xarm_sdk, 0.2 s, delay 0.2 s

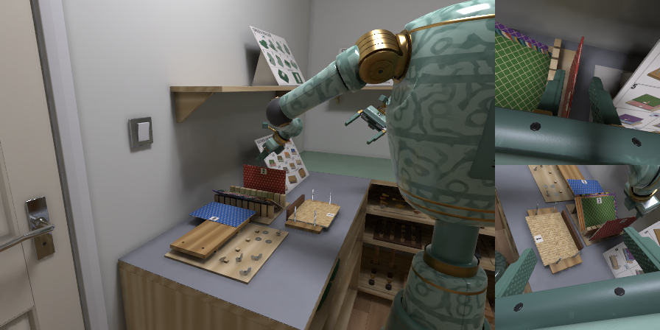R 468 151 330, -39 77 -50, 56 63 54, 110. L 515 550 200, 29 61 -73, 91 -41 2, 32. Base. Camera -780 484 507, 96 9 -25, 10 -100 0
right.set_servo_cartesian([468.5, 150.5, 330.3, 133.0, -42.8, 174.2])
right.set_gripper_position(850)
left.set_servo_cartesian([514.6, 549.9, 200.4, 178.5, -42.8, 66.6])
left.set_gripper_position(247)
base.move(0.0, 0.0, 0.0)

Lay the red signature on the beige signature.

right.set_servo_cartesian([468.8, 150.9, 330.0, 133.0, -42.9, 174.2])
left.set_servo_cartesian([517.8, 554.9, 184.9, 178.9, -42.9, 66.1])
base.move(0.2, 0.1, 0.0)
